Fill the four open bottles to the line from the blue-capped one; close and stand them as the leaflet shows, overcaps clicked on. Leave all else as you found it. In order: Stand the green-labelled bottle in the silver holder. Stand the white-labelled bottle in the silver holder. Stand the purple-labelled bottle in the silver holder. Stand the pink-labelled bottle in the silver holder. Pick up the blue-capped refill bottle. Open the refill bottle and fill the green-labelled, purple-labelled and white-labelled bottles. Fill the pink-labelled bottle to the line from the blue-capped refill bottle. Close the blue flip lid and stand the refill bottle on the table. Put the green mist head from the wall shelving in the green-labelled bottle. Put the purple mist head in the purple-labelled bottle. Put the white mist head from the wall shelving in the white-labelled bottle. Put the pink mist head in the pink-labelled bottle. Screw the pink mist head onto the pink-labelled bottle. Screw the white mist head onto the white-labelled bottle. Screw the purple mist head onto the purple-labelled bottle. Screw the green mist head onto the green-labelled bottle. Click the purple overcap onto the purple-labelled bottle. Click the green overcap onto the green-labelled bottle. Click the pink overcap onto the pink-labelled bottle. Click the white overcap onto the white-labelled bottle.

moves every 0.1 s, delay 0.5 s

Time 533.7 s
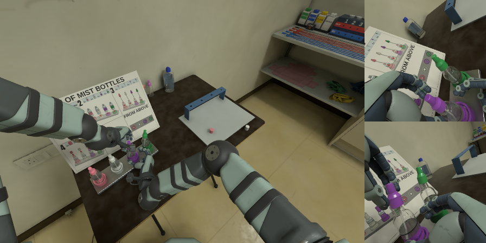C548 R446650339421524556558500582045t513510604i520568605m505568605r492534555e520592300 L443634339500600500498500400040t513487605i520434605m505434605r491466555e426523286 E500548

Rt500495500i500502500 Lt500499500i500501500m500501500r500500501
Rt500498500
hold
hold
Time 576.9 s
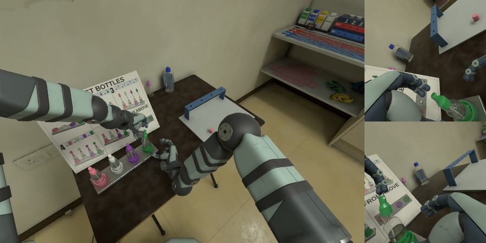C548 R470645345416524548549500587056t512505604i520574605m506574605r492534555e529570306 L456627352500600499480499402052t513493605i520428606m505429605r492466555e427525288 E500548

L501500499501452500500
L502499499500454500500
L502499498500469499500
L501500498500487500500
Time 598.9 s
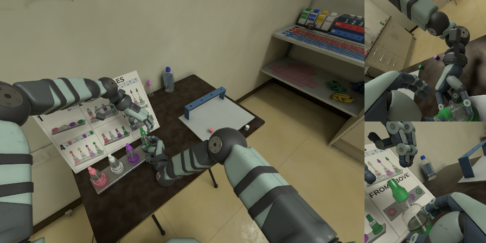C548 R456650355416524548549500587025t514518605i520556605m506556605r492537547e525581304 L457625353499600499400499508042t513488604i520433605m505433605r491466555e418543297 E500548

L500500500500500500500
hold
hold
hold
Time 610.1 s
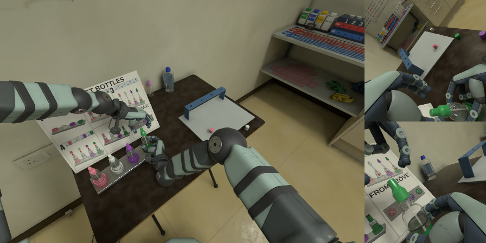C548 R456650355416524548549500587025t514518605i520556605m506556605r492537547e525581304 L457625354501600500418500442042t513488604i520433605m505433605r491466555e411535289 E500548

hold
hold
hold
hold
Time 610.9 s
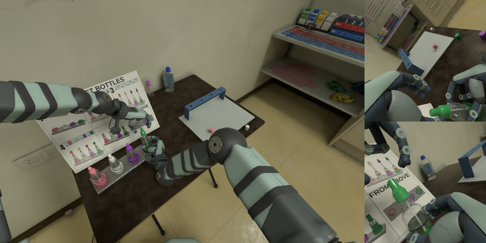C548 R456650355416524548549500587025t514518605i520556605m506556605r492537547e525581304 L457625354501600500418500442042t513488604i520433605m505433605r491466555e411535289 E500548

L497503506490500493500t500498500i500501500m500501500
L496504508488500490500t500492500i499504500m500504500r500500499
L496505507487500490500t500498500i500502500m500502500r500501500
L497505506488500491500t500497500
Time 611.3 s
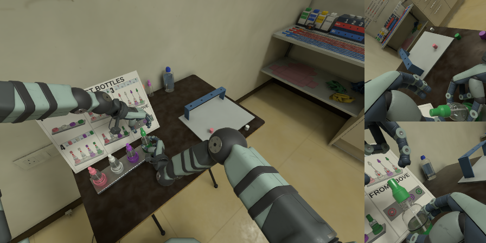C548 R456650355416524548549500587025t514518605i520556605m506556605r492537547e525581304 L457625354501600500418500442042t513488604i520433605m505433605r491466555e411535289 E500548

L498506504489500492500t500491498i500506499m500505499r500500499
L499508501493500495500t500499500i500501500m500501500r500500501
L501510498t500502500r500500501
L503510496t500505501r500500501
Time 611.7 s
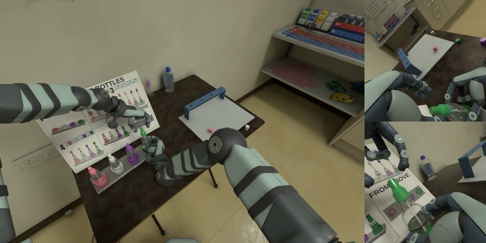C548 R456650355416524548549500587025t514518605i520556605m506556605r492537547e525581304 L455626356510599487418501442037t513485604i520436605m505435605r491466555e410541292 E500548

L504511496
L503511496
L503510496
L502505497
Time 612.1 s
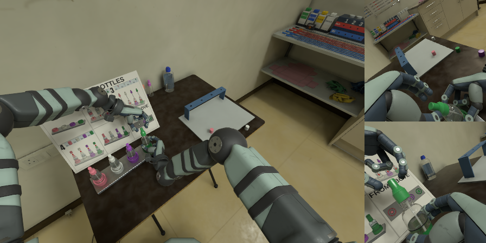C548 R456650355416525548549500587025t514518605i520556605m506556605r492537547e525581304 L454629357520594472418501442026t513478603i520440605m505439605r491466555e409550295 E500548

hold
L501499499
hold
hold
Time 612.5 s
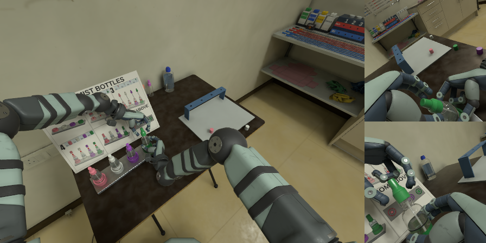C548 R456650355416524548549500587025t514518605i520556605m506556605r492537547e525581304 L455634356520594472418501442032t513483604i520438605m505438605r491466556e409553297 E500548

hold
L501499500
hold
hold
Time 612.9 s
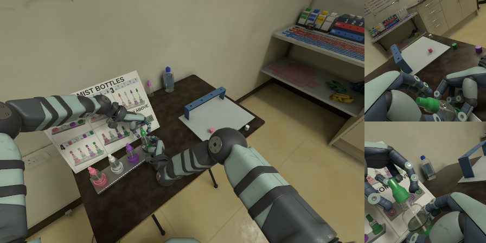C548 R456650355416524548549500587025t514518605i520556605m506556605r492537547e525581304 L456635356520594472418501442032t513483604i520438605m505438605r491466556e409553297 E500548

hold
hold
hold
Lt500497500i500503500m500502500
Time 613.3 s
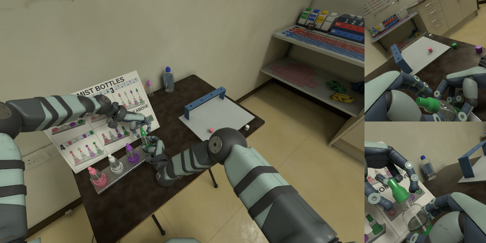C548 R456650355416524548549500587025t514518605i520556605m506556605r492537547e525581304 L456635356520594472418501442032t513483604i520438605m505438605r491466556e409553297 E500548

Lt500495500i500505500m500504500
Lt500495500i500505500m500504500
Lt500496500i500505500m500504500
Lt500496500i500505500m500504500
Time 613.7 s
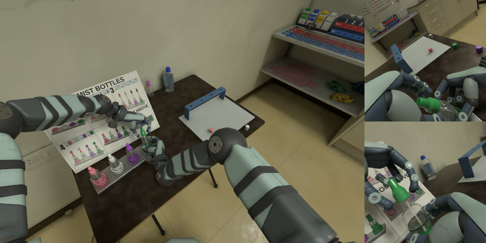C548 R456650355416524548549500587025t514518605i520556605m506556605r492537547e525581304 L456635356520594472418501442032t513483604i520438605m505438605r491466556e409553297 E500548

Lt500496500i500505500m500504500
Lt500496500i500505500m500504500
Lt500501500i500501500m500504500
Lm500504501
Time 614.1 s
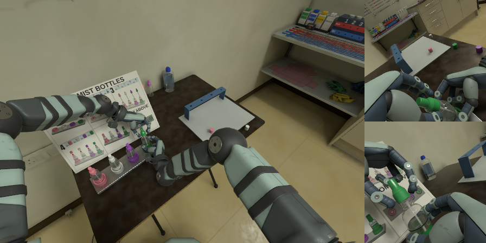C548 R456650355416524548549500587025t514518605i520556605m506556605r492537547e525581304 L456635356520594472418501442024t513479604i520443605m505442605r491466556e409553297 E500548

Li499500499m500505500
Lt500497499i499503499m500500499
Lt500490498i499505499m500502498r500500499
Lt501485496i499507498m500504497r500500497
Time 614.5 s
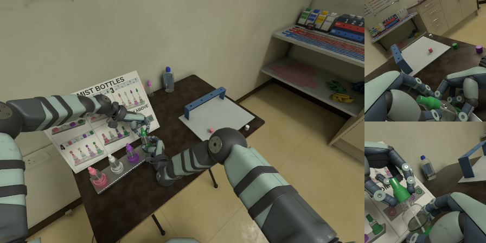C548 R456650355416524548549500587025t514518605i520556605m506556605r492537547e525581304 L456635356520594472418501442017t513476605i520447606m505446605r491466556e409553297 E500548

Lm500505498
Lt501488497i499507498
Lr500500498
Lr500500498
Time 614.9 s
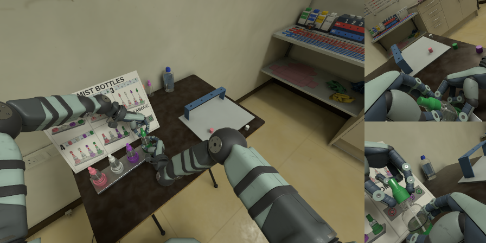C548 R456650355416524548549500587025t514518605i520556605m506556605r492537547e525581304 L456635356521594472418501442017t513478605i520447605m505449605r491466556e409553297 E500548

hold
Lr500500498
hold
Lr500499498
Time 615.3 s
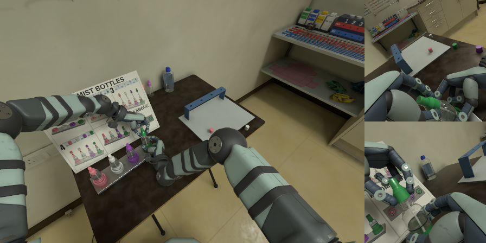C548 R456650355416524548549500587025t514518605i520556605m506556605r492537547e525581304 L456635356520594472418501442015t513475604i520448605m505449605r491466553e409553297 E500548

hold
hold
Lr500499498
hold
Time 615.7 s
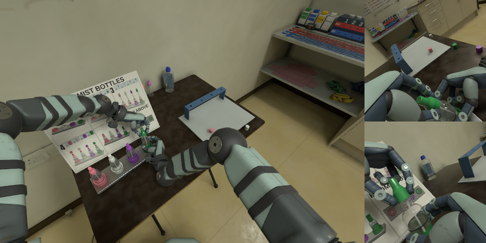C548 R456650355416524548549500587025t514518605i520556605m506556605r492537547e525581304 L456635356520594472418501442015t513475604i520448605m505449605r491466551e409553297 E500548

hold
hold
hold
hold
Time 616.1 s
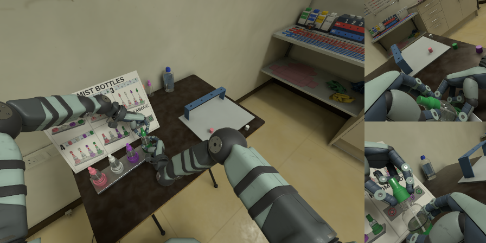C548 R456650355416524548549500587025t514518605i520556605m506556605r492537547e525581304 L456635356520594472418501442015t513475604i520448605m505449605r491465549e409553297 E500548

hold
hold
hold
hold
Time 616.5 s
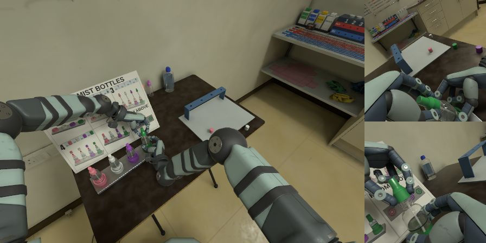C548 R456650355416524548549500587025t514518605i520556605m506556605r492537547e525581304 L456635356520594472418501442015t513475604i520448605m505449605r491465547e409553297 E500548

hold
hold
L501499499501500500500
L502498498504500502500
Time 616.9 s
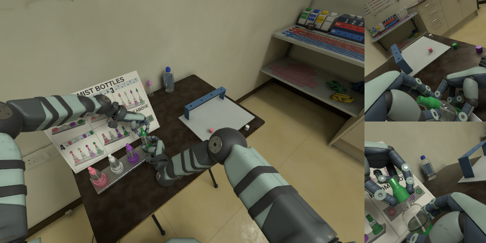C548 R456650355416524548549500587025t514518605i520556605m506556605r492537547e525581304 L456635356520594472418501442015t513475604i520448605m505449605r491465547e409553297 E500548

L502497496507500505500
L503496495508500506500
L503497496508500506500e500488495
L503498496508500506500
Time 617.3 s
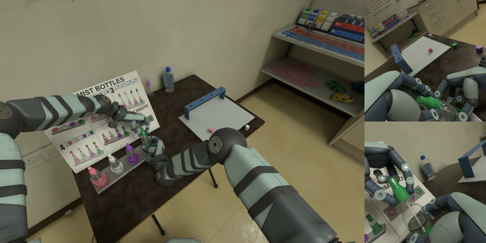C548 R456650355416524548549500587025t514518605i520556605m506556605r492537547e525581304 L456635356520594472418501442015t513475604i520448605m505449605r491465547e409553297 E500548

L503499496509500507500
L503499496509500507500
L503500496508500506500
L502501497
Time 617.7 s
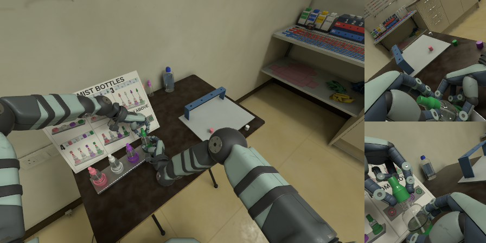C548 R456650355416524548549500587025t514518605i520556605m506556605r492537547e525581304 L456635355514597482418501442015t513475604i520448605m505449605r491465547e410547295 E500548

L501502498
L501502499
L501503499t502489497i499508498m500504499r500499500
L501503499t502487496i499509497m500505499
